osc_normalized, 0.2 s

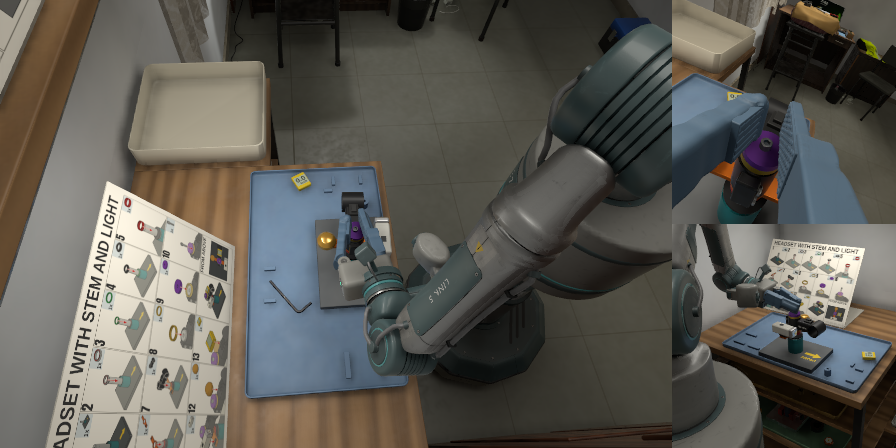R 479 214 176, 39 -88 -26, -91 -41 6, 15. Camera 464 571 801, 8 -48 -88, -98 -22 3

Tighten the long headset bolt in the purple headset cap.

[0.014, -0.006, 0.001, -0.005, 0.002, 0.293, 0.67]
